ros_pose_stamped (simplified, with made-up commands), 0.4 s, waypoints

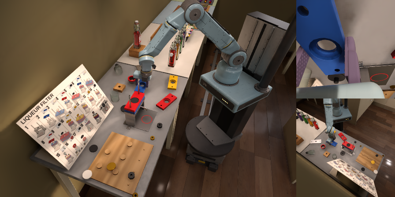R 559 -179 908, -1 0 -100, -69 72 0, 55. Base. Camera 1024 636 1689, -37 -62 -69, -87 50 1
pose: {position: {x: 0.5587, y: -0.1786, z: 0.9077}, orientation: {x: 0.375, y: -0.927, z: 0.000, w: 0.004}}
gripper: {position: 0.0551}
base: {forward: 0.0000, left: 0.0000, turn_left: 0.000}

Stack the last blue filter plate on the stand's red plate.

pose: {position: {x: 0.6128, y: -0.1384, z: 1.0311}, orientation: {x: 0.356, y: -0.934, z: 0.001, w: 0.004}}
gripper: {position: 0.0455}
base: {forward: -0.0002, left: -0.0001, turn_left: 0.000}
